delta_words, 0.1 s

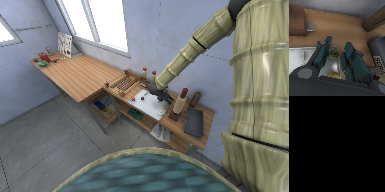R 204 587 525, 59 76 26, 55 -15 -82, 34. Head -6 46. Camera 641, 0 72 70, 100 0 0

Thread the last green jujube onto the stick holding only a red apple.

R right 4 down 10 away 2 tipaway 0
